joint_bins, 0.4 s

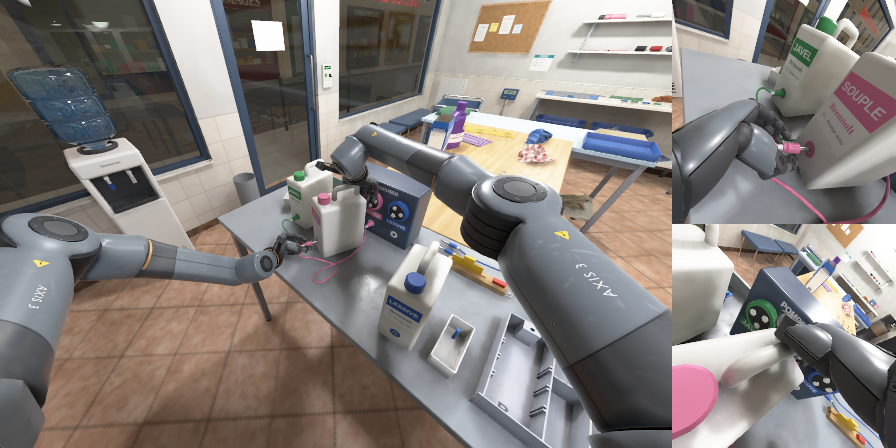R joints 93 23 -81 39 -115 74 -112, 750 -44 1062, -1 -1 -100, 87 -49 0, 0, tips 56 89 66, 27 81 126, 6 88 124, -16 88 120. L joints 78 58 -121 87 -37 -30 -137, 682 134 930, 44 -73 -51, -83 -55 8, 24, tips 19 -26 123, 25 -69 125, 6 -64 124, -13 -40 66. Torso joints 710. Base. Camera 137 2 1476, 77 4 -64, 4 -100 0

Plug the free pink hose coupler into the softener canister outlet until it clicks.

128 127 128 126 128 127 127 0 128 128 128 128 128 128 128 128 128 128 128 128 128 129 128 128 127 128 128 0 130 118 128 127 144 125 128 145 121 128 128 128 128 128 128 128
